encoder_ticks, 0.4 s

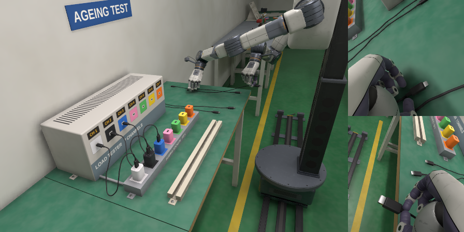R joints 25 4 -70 112 26 -77 13, 279 173 77, -12 4 -99, 35 94 0, 0, tips 17 35 106, 19 49 108, 6 45 62, -10 43 55, -23 42 51. L joints 65 3 -94 41 45 -91 139, 654 146 3, 12 0 -99, -2 -100 0, 10, tips 18 -29 107, 18 -65 108, 6 -44 74, -10 -40 66, -21 -40 59. Torso joints 757. Base. Camera 142 1469 608, 39 -78 -49, -91 -41 -7
2329,2093,1252,3324,2348,1170,2196,0,17,35,106,19,49,108,6,45,62,-10,43,55,-23,42,51,2793,2083,983,2518,2564,1016,3627,10,18,-29,107,18,-65,108,6,-44,74,-10,-40,66,-21,-40,59,757,0,0,2048

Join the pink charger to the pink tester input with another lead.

2329,2093,1253,3322,2350,1171,2195,0,19,47,100,22,38,99,6,45,63,-10,43,55,-22,42,51,2780,2068,983,2483,2556,1039,3623,10,18,-29,107,18,-65,108,6,-44,74,-10,-40,66,-21,-40,59,757,0,0,2048
